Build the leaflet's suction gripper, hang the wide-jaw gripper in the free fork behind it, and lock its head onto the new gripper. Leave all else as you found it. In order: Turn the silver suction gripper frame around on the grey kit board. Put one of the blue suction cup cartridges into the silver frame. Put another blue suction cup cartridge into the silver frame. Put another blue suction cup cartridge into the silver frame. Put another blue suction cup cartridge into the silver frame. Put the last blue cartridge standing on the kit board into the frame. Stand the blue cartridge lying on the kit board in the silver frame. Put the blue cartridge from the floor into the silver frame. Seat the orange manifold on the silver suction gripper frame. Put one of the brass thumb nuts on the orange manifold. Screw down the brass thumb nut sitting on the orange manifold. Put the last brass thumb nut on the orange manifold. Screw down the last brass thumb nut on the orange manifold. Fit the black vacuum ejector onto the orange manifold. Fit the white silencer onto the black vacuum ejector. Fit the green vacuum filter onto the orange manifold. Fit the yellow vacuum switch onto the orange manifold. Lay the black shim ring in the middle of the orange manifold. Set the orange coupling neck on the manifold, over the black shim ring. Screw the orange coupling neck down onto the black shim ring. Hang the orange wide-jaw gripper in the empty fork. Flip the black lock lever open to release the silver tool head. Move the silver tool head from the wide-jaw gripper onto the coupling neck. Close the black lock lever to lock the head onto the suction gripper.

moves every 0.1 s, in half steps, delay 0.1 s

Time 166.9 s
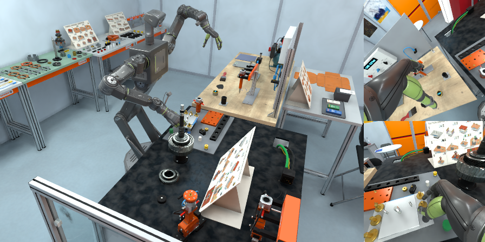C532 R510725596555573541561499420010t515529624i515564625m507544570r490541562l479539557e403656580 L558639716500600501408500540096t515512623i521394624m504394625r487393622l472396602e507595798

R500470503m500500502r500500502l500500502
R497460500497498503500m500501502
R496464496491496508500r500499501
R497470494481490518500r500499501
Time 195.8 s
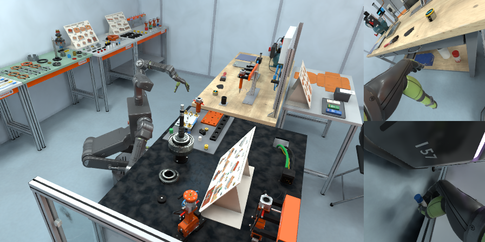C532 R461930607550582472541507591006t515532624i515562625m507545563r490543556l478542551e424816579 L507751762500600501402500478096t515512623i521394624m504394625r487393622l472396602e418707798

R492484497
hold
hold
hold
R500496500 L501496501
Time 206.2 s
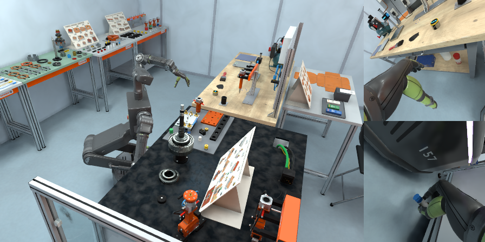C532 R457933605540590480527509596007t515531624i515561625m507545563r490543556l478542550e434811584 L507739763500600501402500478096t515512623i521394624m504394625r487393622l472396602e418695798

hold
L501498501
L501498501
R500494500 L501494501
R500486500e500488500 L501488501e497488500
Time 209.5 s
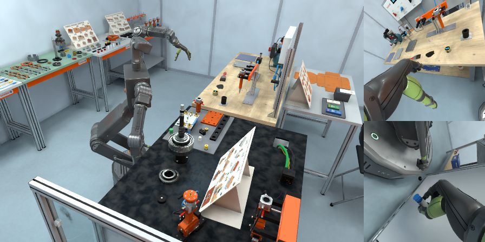C532 R457872605540590480527509596007t515531624i515561625m507545563r490543556l478542550e433752582 L507678763500600501402500478096t515512623i521394624m504394625r487393622l472396602e418637798

R500460500e501462501 L501462501e500460500
R501458501e500460500 L501460501e500460500
R501458501e499460501 L503460503e500460500
R501458499e500458500 L503458503e500458500
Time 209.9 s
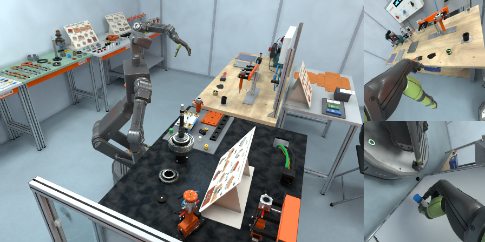C532 R457864605540590480527509596007t515531624i515561625m507545563r490543556l478542550e433743582 L507670762500600501402500478096t515512623i521394624m504394625r487393622l472396602e418628798

R500458500e500458500 L501458501e500458500
R501456501e500458500 L503458500e500458500
R501454501e499456499 L503456500e500458500
R500456500e500458500 L501458501e500458500
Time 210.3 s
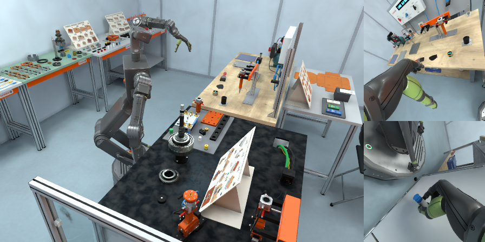C532 R457854605540590480527509596007t515531624i515561625m507545563r490543556l478542550e433734582 L507660762500600501402500478096t515512623i521394624m504394625r487393622l472396602e418619798

R500458500e501460501 L501460501e500458500
R500456500e500458500 L501458501e500458500
R500456500e500458500 L501456501e500458500
R500456500e500458500 L501456501e500458500
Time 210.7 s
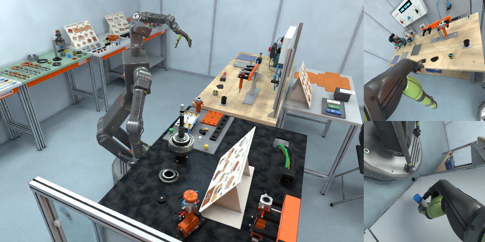C532 R457846605540590480527509596007t515531624i515561625m507545563r490543556l478542550e433725582 L507652762500600501402500478096t515512623i521394624m504394625r487393622l472396602e418610798

R501456501e500458500 L501458501e500458500
R501460501e500460503 L501460501e500458500
R500466500e503466509 L501466501e501460501
R500472500e503472511 L501472501e500464503
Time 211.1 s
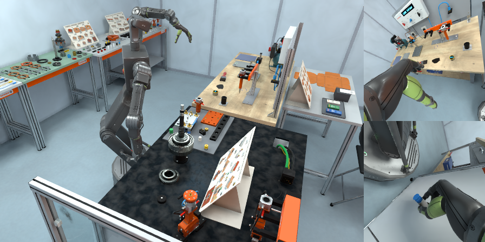C532 R457837605540590480527509596007t515531624i515561625m507545563r490543556l478542550e433716582 L507643762500600501402500478096t515512623i521394624m504394625r487393622l472396602e418601798

R501478501e501478507 L501480501e501474501
R501484501e501486501 L501488501e500484500
R500490500 L500492503
L499494501
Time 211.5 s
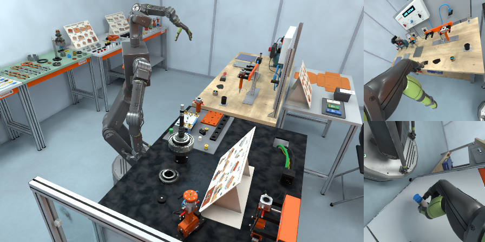C532 R457833606540590480527509596007t515531624i515561625m507545563r490543556l478542550e434712584 L508639763500600501402500478096t515512623i521394624m504394625r487393622l472396602e418595798

hold
hold
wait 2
B501501496
B503503487
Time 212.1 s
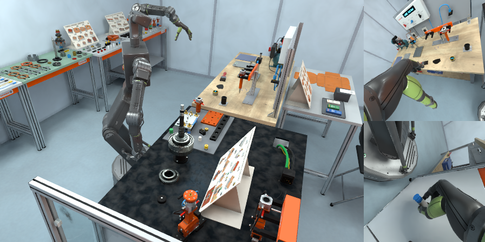C532 R457832605540590480527509596007t515531624i515561625m507545563r490543556l478542550e434711584 L507638763500600501402500478096t515512623i521394624m504394625r487393622l472396602e418595798

B505506474
B508509460
B510511449
B512513439
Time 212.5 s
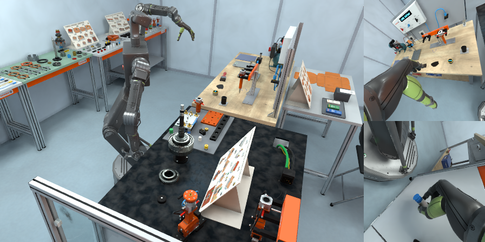C532 R453832605538590477534509594007t515531624i515561625m507545563r490543556l478542550e428711586 L514638758500600501401500485096t515512623i521394624m504394625r487393622l472396602e427595801

B514514432
L503500500 B516515427
B516516424
B516516423
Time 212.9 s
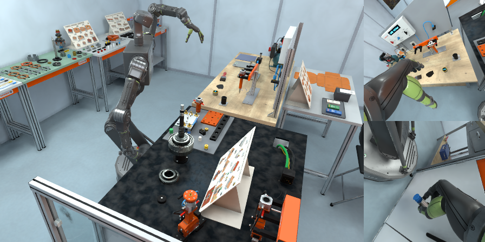C532 R442832607534590471550509586007t515531624i515561625m507545563r490543556l478542550e412711593 L528638748500600501400500502096t515512623i521394624m504394625r487393622l472396602e454595804

B515515426
B514514432
B513513439
B511511448
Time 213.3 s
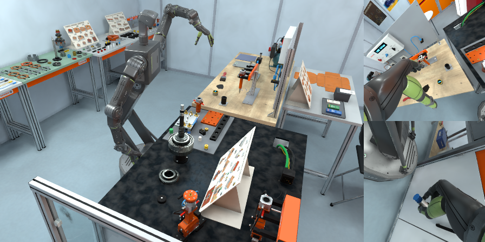C532 R429832612526590464568509573007t515531624i515561625m507545563r490543556l478542550e397711605 L545639730500600501403500524096t515512623i521394624m504394625r487393622l472396602e484595801

B508509459
B506506471
B503503484
hold
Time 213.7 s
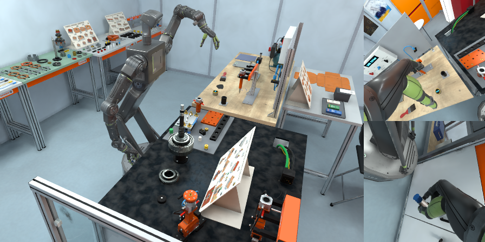C532 R421832617521590461578509562007t515531624i515561625m507545563r490543556l478542550e389711613 L554639716500600501408500539096t515512623i521394624m504394625r487393622l472396602e501595796

hold
hold
hold
hold
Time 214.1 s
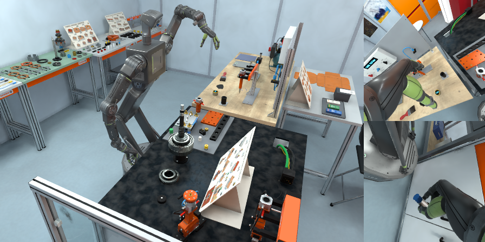C532 R420832617520590460579509561007t515531624i515561625m507545563r490543556l478542550e388711614 L553638715500600501408500540096t515512623i521394624m504394625r487393622l472396602e502595796

hold
hold
hold
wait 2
R503500497501504501500
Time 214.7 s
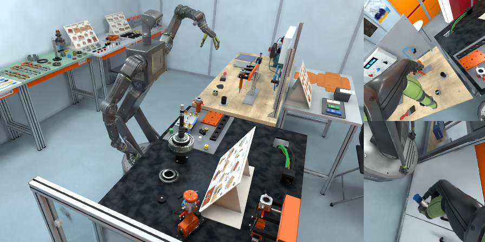C532 R420832617520590460579509561007t515531624i515561625m507545563r490543556l478542550e388711614 L553638715500600501408500540096t515512623i521394624m504394625r487393622l472396602e502595796

R506502494500508503500
R510502490500512506500
R511502489501516507500e490500510
R512502483501520507500e486500514
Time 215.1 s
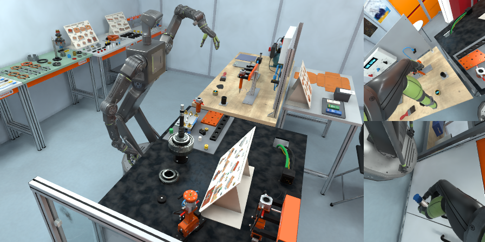C532 R421833616516590460582511557007t515531624i515561625m507545563r490543556l478542550e388711614 L553638715500600501408500540096t515512623i521394624m504394625r487393622l472396602e502595796

R512502480503524509500e486500514
R514498475504526510500e487498513
R515494472504528510500e486498514
R512492469504530510500e483498517
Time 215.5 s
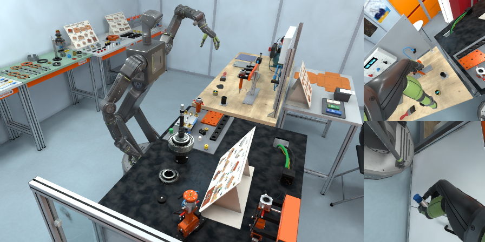C532 R423834612506591460588514545007t515531624i515561625m507545563r490543556l478542550e386711617 L553638715500600501408500540096t515512623i521394624m504394625r487393622l472396602e502595796

R510490468506530511500e480498520
R508484465506528511500e480498522
R505478462507530510500
R501474458507532510500
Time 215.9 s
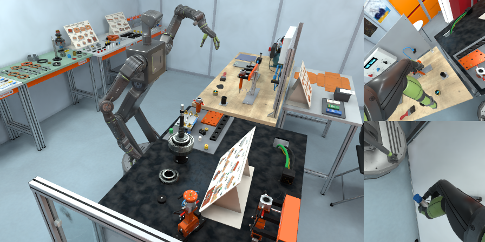C532 R425831604488593465595521523007t515531624i515561625m507545563r490543556l478542550e382711620 L553638715500600501408500540096t515512623i521394624m504394625r487393622l472396602e502595796

R496466450508534511500e481496521
R491454445513536513500e482488507
R487442435514538512500e480486505
R480434436515538510500e479484507
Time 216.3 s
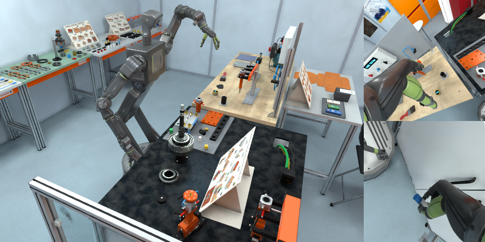C532 R423824594473594477596528501007t515531624i515561625m507545563r490543556l478542550e378709625 L553638715500600501408500540096t515512623i521394624m504394625r487393622l472396602e502595796

R473430440515534510500e480484505
R468428447513528510500e480484505
R468430453513526507500e483484505
R469432460511522506500e484486504
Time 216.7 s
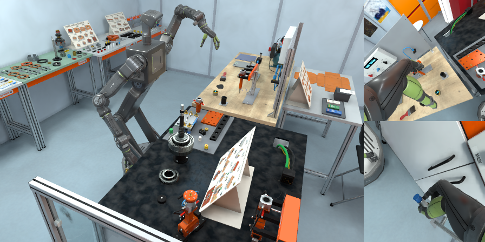C532 R417809582463593496591536480007t515531624i515561625m507545563r490543556l478542550e373706626 L553638715500600501408500540096t515512623i521394624m504394625r487393622l472396602e502595796

R469436466510518504500e487488504
R471442473508516503500e487490504
R473450478507514504500e490490501
R479460484506510503500e493494501
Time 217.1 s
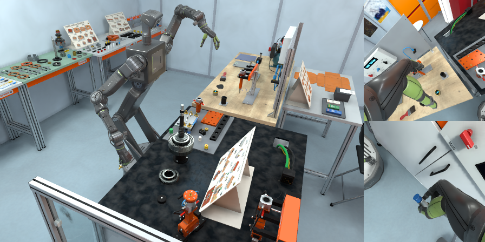C532 R409796575461592509587540470007t515531624i515561625m507545563r490543556l478542550e370703627 L553638715500600501408500540096t515512623i521394624m504394625r487393622l472396602e502595796

R483468488504508501500e496494501
R490478493504504501500e497496500
R496486496501502501500e499498499
hold
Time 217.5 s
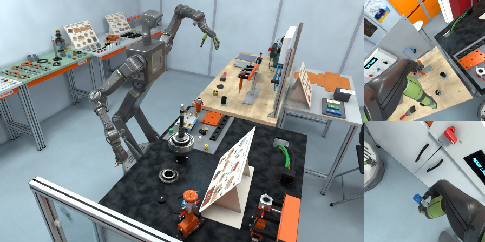C532 R405789573460591515584542467007t515531624i515561625m507545563r490543556l478542550e368701628 L553638715500600501408500540096t515512623i521394624m504394625r487393622l472396602e502595796

hold
hold
hold
R510476499497500500500
R521452496494502500500
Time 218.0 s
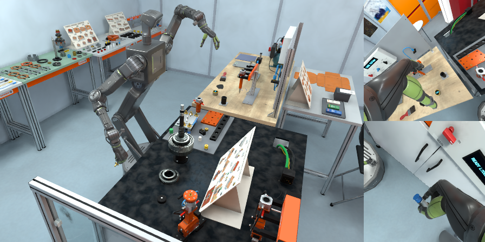C532 R405788573460590515584543466007t515531624i515561625m507545563r490543556l478542550e368701628 L553638715500600501408500540096t515512623i521394624m504394625r487393622l472396602e502595796

R533430493492502500500
R540416495490502498500
R543408492490502498500
R543408492490504498500e493490498
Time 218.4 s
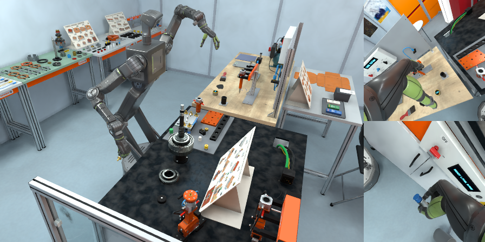C532 R413772571461592510584539462007t515531624i515561625m507545563r490543556l478542550e365697628 L553638715500600501408500540096t515512623i521394624m504394625r487393622l472396602e502595796

R543410492489504497500e507512507
R543410492489504497500e510514502
R544410491489504500500e509502483
R544410491489502500500
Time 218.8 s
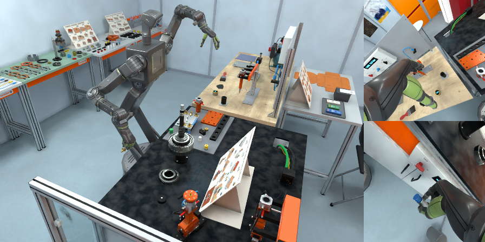C532 R420755569463593504583535457007t515531624i515561625m507545563r490543556l478542550e365698629 L553638715500600501408500540096t515512623i521394624m504394625r487393622l472396602e502595796

R550414491487502498500
R557420492487504498500
R568428492487504498500
R576440493484504498500
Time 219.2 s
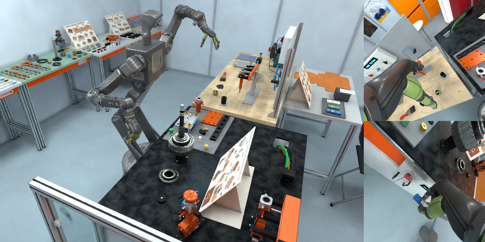C532 R433735566464593495582529451007t515531624i515561625m507545563r490543556l478542550e368696621 L553638715500600501408500540096t515512623i521394624m504394625r487393622l472396602e502595796

R586456494483504497500
R593472496480504497500
R598486497480504497500
R596494498482506496500
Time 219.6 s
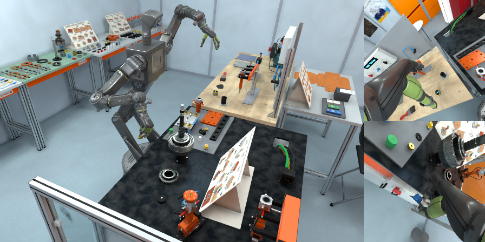C532 R452727564465592483581521445007t515531624i515561625m507545563r490543556l478542550e377695607 L553638715500600501408500540096t515512623i521394624m504394625r487393622l472396602e502595796

R595500497482506496500
R588502496483504497500t500517494e569484442
R571506492486502497500e561490457
R555512491
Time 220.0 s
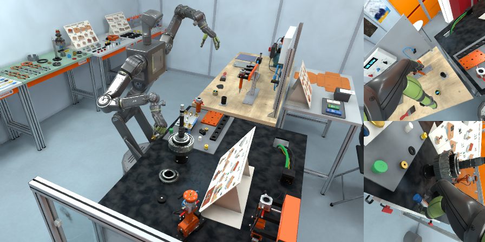C532 R472727562466590473579512440007t514531624i515561626m507545563r490543556l478542550e392692592 L554639715500600501408500540096t515512623i521394624m504394625r487393622l472396602e502595796

R544516488497500497500
R536514488497500497500
R521510493
R507502499499500499500
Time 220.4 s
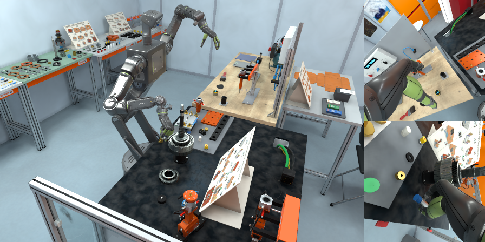C532 R481731559466590471579510440007t514531624i515561626m507545563r490543556l478542550e401694589 L554638714500600501408500540096t515512623i521394624m504394625r487393622l472396602e502595796

hold
Rt503517495
hold
hold
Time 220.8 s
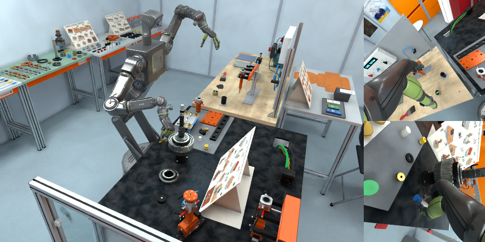C532 R481731559467590470579509439007t514531624i515561626m507545563r490543556l478542550e402695589 L554638715500600501408500540096t515512623i521394624m504394625r487393622l472396602e502595796

hold
hold
R499498504
hold
R497496503
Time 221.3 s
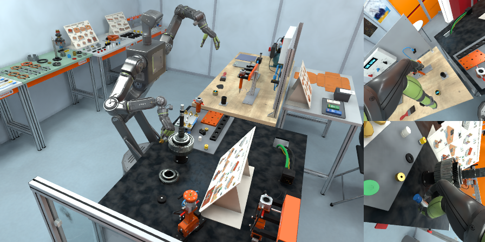C532 R481731559467590470579509439007t514531624i515561626m507545563r490543556l478542550e402695589 L554639715500600501408500540096t515512623i521394624m504394625r487393622l472396602e502595796

hold
hold
hold
R500510503
R499522504
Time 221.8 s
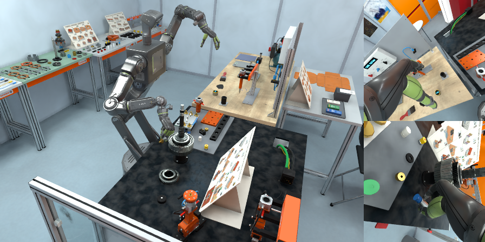C532 R481731559467590470579509439007t514531624i515561626m507545563r490543556l478542550e402695589 L554639715500600501408500540096t515512623i521394624m504394625r487393622l472396602e502595796

R497528503
R497526503
R497526503
R499524504
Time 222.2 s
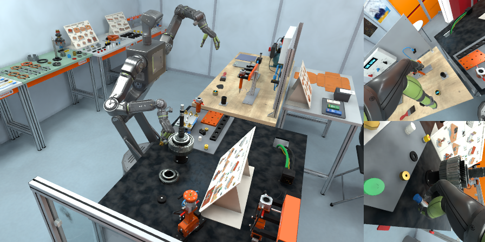C532 R481736559467590470579509439007t514531624i515561626m507545563r490543556l478542550e401697591 L554639715500600501408500540096t515512623i521394624m504394625r487393622l472396602e502595796

R500514503
hold
R499498501499500499500
hold
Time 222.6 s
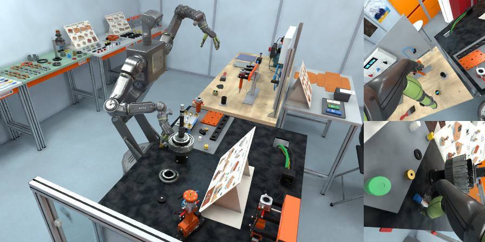C532 R481740560467590470579509439007t514531624i515561626m507545563r490543556l478542550e401698592 L554639715500600501408500540096t515512623i521394624m504394625r487393622l472396602e502595796

hold
hold
R499500501
R499502501
R499502501
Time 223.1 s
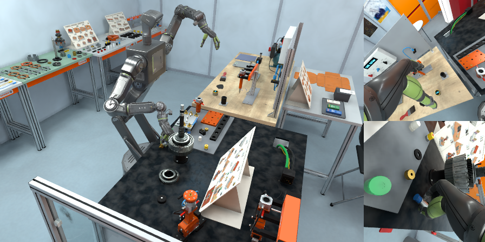C532 R481741560467590470579508439007t514531624i515561626m507545563r490543556l478542550e401698592 L554639715500600501408500540096t515512623i521394624m504394625r487393622l472396602e502595796

R500502500
R500504500
R499502501
R499500501
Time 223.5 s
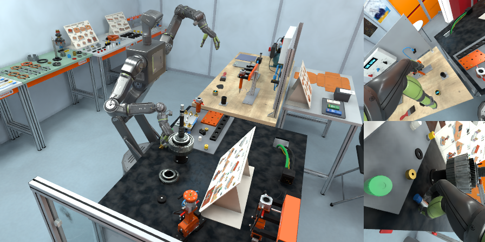C532 R481742559467590470579509439007t514531624i515561626m507545563r490543556l478542550e401699592 L554639715500600501408500540096t515512623i521394624m504394625r487393622l472396602e502595796

R499498501
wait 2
Rt501509498i501492498
Rt500499500i500499500
Rt500498500i500502500
Rt500496500i500504500
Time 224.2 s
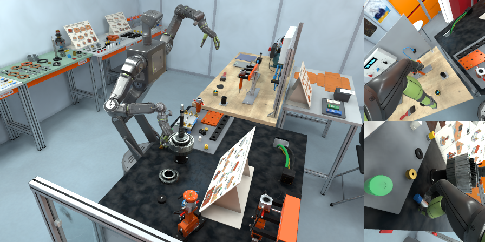C532 R481742559467590470579508439009t514530624i515562626m507545563r490543556l478542550e401699592 L554639715500600501408500540096t515512623i521394624m504394625r487393622l472396602e502595796

Rt501494500i500507500m500500502r500499502l500499501
Rm500498507r501497503l501498505
Rt501498500i500504500m500499504r500498506l500499504
Ri500502499m500499506r500499504l501498504
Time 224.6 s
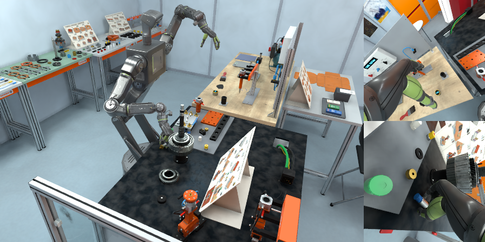C532 R481742559467590470579508439017t515524624i515568626m507545565r490541558l478541552e401699592 L554639715500600501408500540096t515512623i521394624m504394625r487393622l472396602e502595796

Rt500501500m500500505r500500503l501499504
Rm500500505r500500502l501499504
Ri500499500r500500502
Rm499500502r500500502
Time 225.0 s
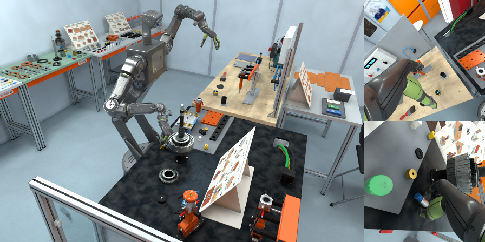C532 R481742559467590470579508439017t515525624i515570625m507544573r490540563l479539558e401699592 L554639715500600501408500540096t515512623i521394624m504394625r487393622l472396602e502595796

R499490501503500497500r500500502l500500501
R497476500510500493500m500500501r500500502
R496468499517500486500t500504500i500497500
R494470494523500481500
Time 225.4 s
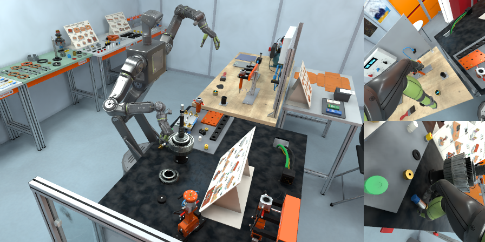C532 R480739559471592474579509440016t515525624i515569625m506543574r490540565l479539559e399698592 L554639715500600501408500540096t515512623i521394624m504394625r487393622l472396602e502595796

R490476490529502478500i500497500
R487484487533502474500i500499500
R486490486536502471500t500507499i500494499m500500499r500500499l500500499
R486492483537502469500t500502500i500498500m499500500r500500501l501500500
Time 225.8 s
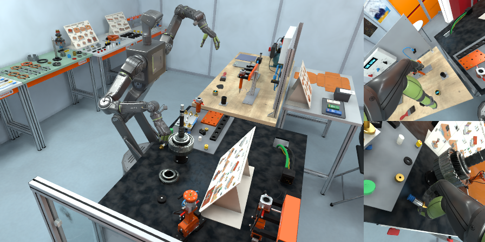C532 R479735558488599496580507441011t515529624i516566625m507544574r490540566l479539560e393695593 L554638715500600501408500540096t515512623i521394624m504394625r487393622l472396602e502595796

R486494483537502469500t501508498i501493498m500500498r500500499l500500499
R486496483537502469500t500497501i500501501m500500501r500500501l500500501
R485496484536502468500i499502501
R485496484536500468500t499495501
